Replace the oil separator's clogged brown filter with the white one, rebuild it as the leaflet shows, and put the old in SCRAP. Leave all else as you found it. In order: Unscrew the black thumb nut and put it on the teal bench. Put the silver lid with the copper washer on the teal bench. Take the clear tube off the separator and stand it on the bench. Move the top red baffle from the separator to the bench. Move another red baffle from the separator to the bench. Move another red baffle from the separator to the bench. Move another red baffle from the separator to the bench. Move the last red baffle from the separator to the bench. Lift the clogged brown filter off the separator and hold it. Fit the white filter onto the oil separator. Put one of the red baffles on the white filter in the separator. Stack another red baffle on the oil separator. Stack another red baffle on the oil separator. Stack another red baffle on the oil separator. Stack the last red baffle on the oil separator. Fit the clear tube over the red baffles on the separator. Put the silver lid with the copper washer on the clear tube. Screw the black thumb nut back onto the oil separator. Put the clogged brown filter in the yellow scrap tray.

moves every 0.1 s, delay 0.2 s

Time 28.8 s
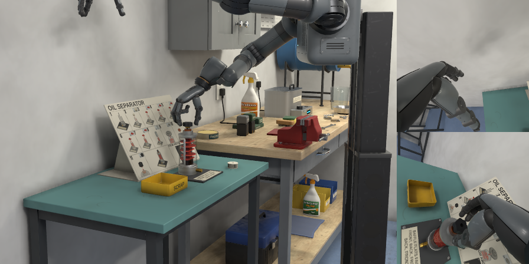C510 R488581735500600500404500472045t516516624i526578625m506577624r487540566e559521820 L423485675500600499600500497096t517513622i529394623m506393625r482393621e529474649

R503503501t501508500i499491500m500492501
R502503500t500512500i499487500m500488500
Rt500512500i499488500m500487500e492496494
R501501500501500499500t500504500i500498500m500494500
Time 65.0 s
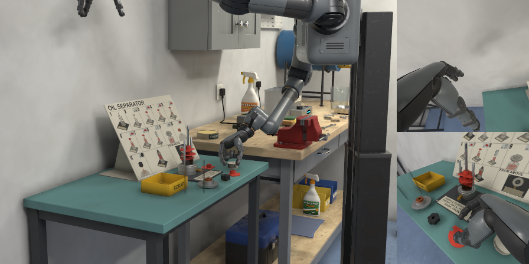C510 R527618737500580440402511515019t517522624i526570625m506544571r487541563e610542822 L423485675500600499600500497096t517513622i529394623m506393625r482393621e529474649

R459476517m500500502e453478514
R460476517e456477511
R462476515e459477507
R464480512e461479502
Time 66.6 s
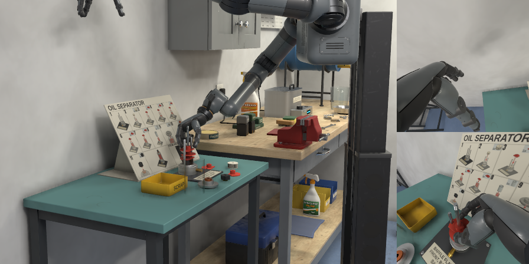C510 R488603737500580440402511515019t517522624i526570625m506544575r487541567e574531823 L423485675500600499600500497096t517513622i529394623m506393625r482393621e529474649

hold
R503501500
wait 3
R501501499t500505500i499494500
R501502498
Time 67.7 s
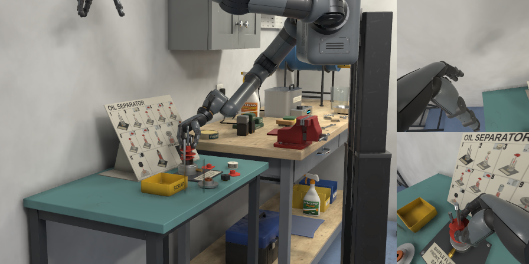C510 R488603737500580440402511515011t517527624i525564625m506544575r487541567e574532823 L423485675500600499600500497096t517513622i529394623m506393625r482393621e529474649

Rt500504500i500499499
Rt500501500i500496499
Rt500506498i499491497m500500499r500500499
Rt501511496i499485495m500500497r500500497
Rt501514496i498482494
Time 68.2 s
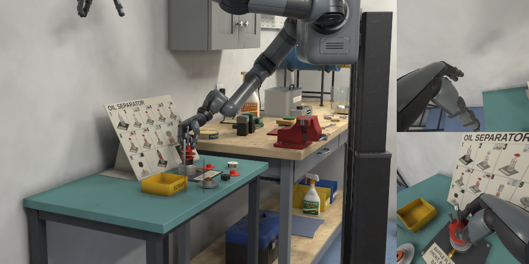C510 R488603737500580440402511515007t517530624i525562625m506544575r487541567e574532823 L423485675500600499600499497096t517513622i529394623m506393625r482393621e529474649

R502499500t502513496m500500497r500500497
R503490500m500500497r500500497
R503479500i499484494m500500497r500500497
R503470500m500500497r500500497e484479508
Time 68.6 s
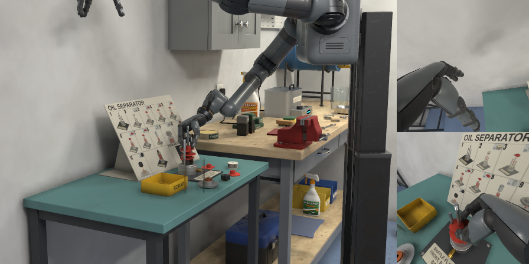C510 R488603737500580440402511515005t516531623i525560626m506544572r487541564e574532823 L423485675501600499600499497096t517513622i529394623m506393625r482393621e529474649

R503464500
R503463500m500500497r500501497
R503464500
R503466500
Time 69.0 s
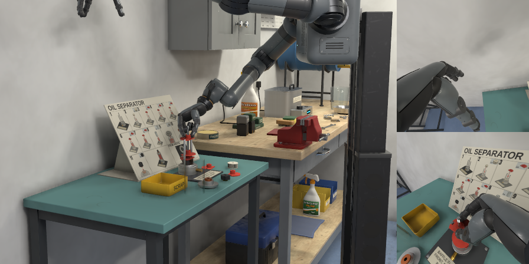C510 R488591737499580440402511515004t516531623i525560626m506544568r487541560e572524828 L423485675501600499600499497096t517513622i529394623m506393625r482393621e529474649

R503470501t504512497m500500497r500501498
R504481506
R506493512e496485506
R510501523e505486511
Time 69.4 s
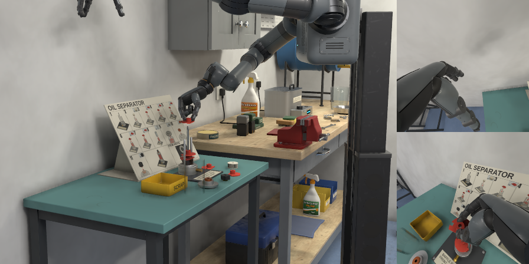C510 R488576737500580440402511515004t515531623i525559626m506544566r487542558e570516832 L423485675500600499600499497096t517513622i529394623m506393625r482393621e529474649

R514506533t505514496m500501499
R517514539500503500500
R518522539500507500500
R517531535500511500500
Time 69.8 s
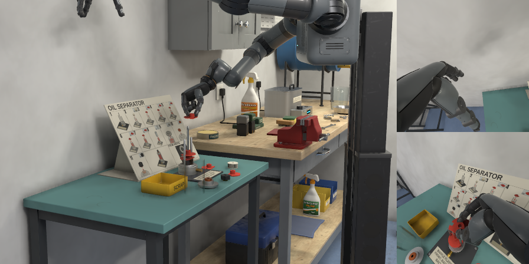C510 R492575746500580440402511515004t515531623i525559625m506544564r486542556e576510839 L423485675501600499600499498096t517513622i529394623m506393625r482393621e529474649

R515538530500513500500
R513541526500515500500e522528491
R512542526500516500500e521529488
R513542526500515500500e522530485
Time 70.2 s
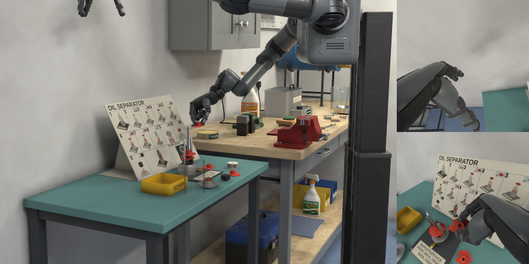C510 R498587762491580441405511529005t516531623i525559625m506545563r486542556e590516842 L423485675500600499600500497096t517513622i529394623m506393625r482393621e529474649

R514542526500515500500e521530483
R512540523500513501500e516529480
R509540517500510501500e511528477
R506538510500507500500e503525476
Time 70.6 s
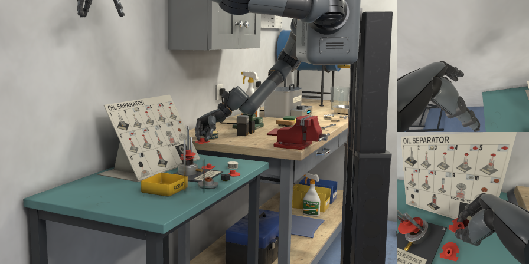C510 R503605774478580445414511551005t516531623i525559625m506545563r486542556e604528836 L423485675501600499600499498096t517513622i529394623m506393625r482393621e529474649

R503533503e496521479
R501525500
R501516500
R502507500
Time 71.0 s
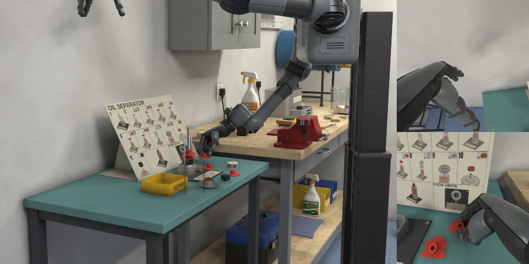C510 R505621779472580447420511559005t516531623i525559625m506545563r486542556e610538827 L423485675500600499600500497096t517513622i529394623m506393625r482393621e529474649

R502502500
hold
hold
hold
